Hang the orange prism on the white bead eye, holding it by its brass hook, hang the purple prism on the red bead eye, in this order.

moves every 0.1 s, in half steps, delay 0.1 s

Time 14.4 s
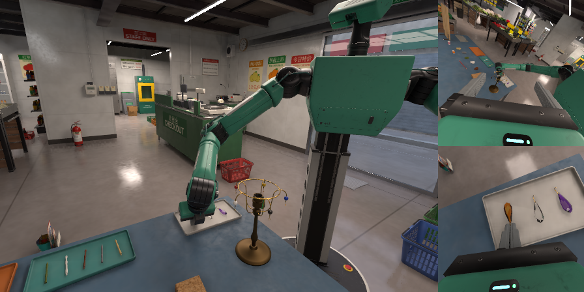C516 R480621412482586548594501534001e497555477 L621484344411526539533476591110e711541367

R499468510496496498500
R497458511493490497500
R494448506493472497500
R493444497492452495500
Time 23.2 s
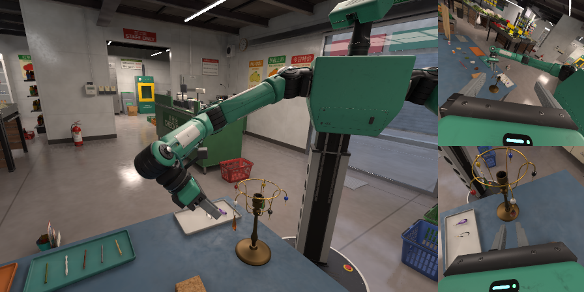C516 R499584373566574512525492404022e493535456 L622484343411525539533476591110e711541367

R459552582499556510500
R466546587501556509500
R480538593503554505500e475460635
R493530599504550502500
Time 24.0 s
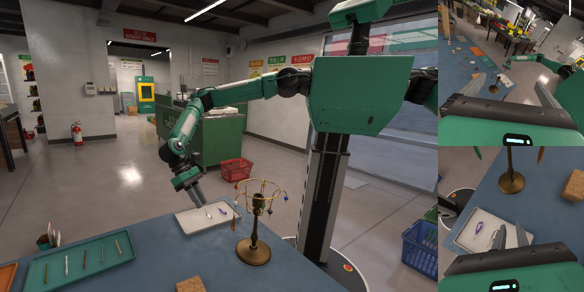C516 R490601412551579468453495412022e482518512 L621484344411526539533476591110e711541367

R534504601501534494500
R534506597501532494500
R529520578502530496500
R525534555501526497500
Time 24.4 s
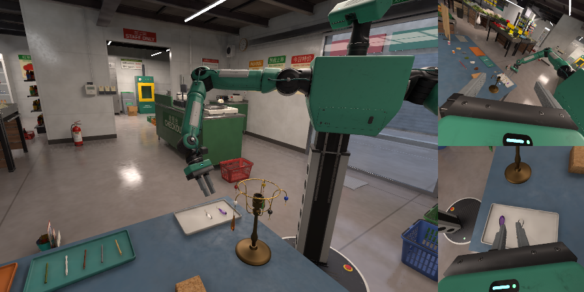C516 R497603433545578457432499427022e482494522 L621484344411526539533476591110e711541367

R518538529501520497500
R509534506500512500500
R506526499500506500500
R504516500500504500500
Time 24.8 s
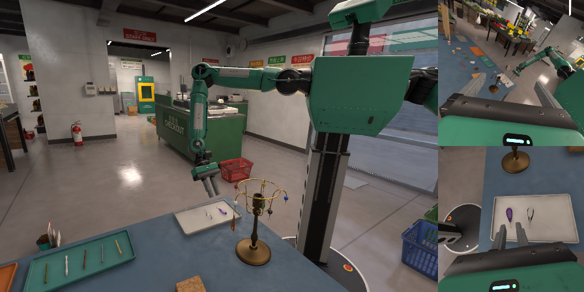C516 R500611440539578451421500438022e482493522 L621484344411526539533476591110e711541367

hold
hold
hold
hold
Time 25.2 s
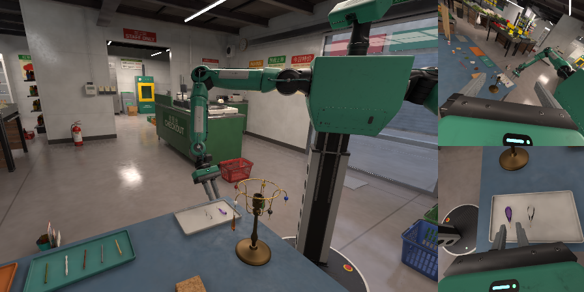C516 R501613440538578450420501440022e482495522 L621484344411526539533476591110e711541367

hold
hold
hold
R502498503
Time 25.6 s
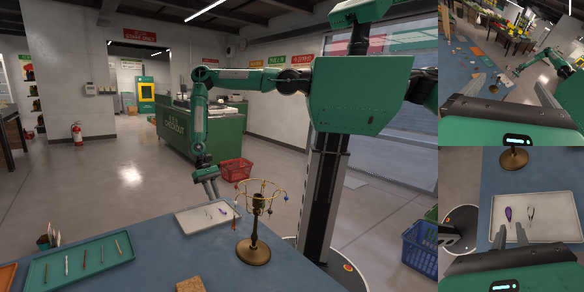C516 R501613439538578450420501440022e482495522 L621484344411526539533476591110e711541367

hold
hold
hold
R503498501
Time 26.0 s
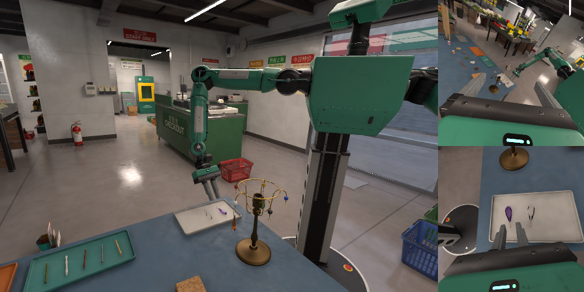C516 R501613440538578450420501440022e482495522 L621484344411526539533476591110e711541367

R504504500
R509516499496500498500
R512526500493500497500
R512530500493500497500
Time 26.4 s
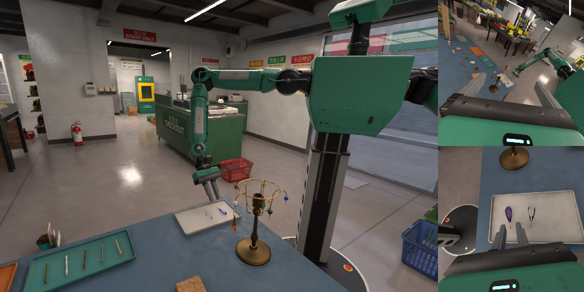C516 R501615439539577449420501440022e482497522 L621484344411526539533476591110e711541367

R509526499496500498500
R507516500
R504506500
hold
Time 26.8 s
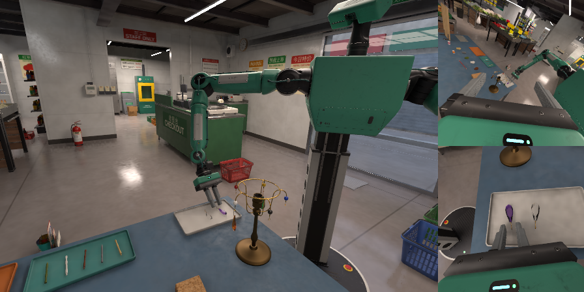C516 R503620439540574447420500440022e482503521 L621484344411526539533476591110e711541367

R501498502
hold
hold
R504498502500500500478
hold
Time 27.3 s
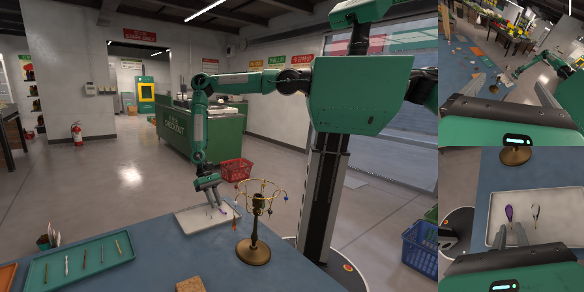C516 R503621438540575447420500440022e482504521 L621484344411526539533476591110e711541367

hold
R501498502
hold
hold
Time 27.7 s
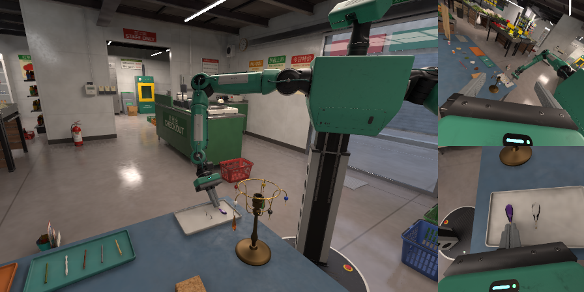C516 R503621438540575447420500440001e482504521 L621484344411526539533476591110e711541367

hold
R504496502505500504500
R504496502512500509500
R503494501517500513500
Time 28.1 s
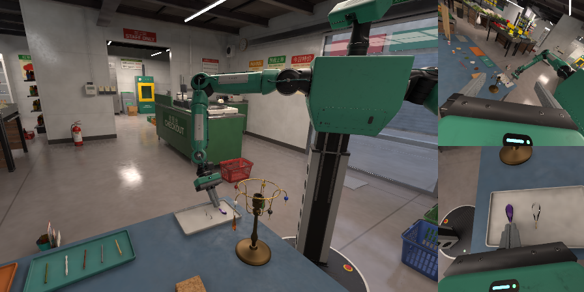C516 R503621439539577449420501440001e482504521 L621484344411526539533476591110e711541367

R504494500518500515500
R504494500519500516500
R504494500522500517500
R503494501525500518500
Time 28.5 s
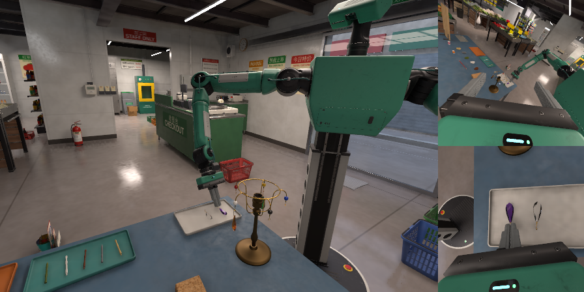C516 R504620438530587461420500440001e482502521 L621484344411526539533476591110e711541367

R502494499530500522500
R504496500535500526500
R505496497539498530500
R503496498544498534500
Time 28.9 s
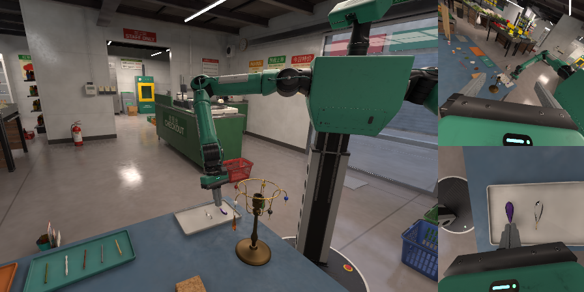C516 R504620438514597482420501440001e481506519 L621484344411526539533476591110e711541367

R505494497548500536500
R507494496548500536500
R507496496543498532500
R506498499537498526500e514570431
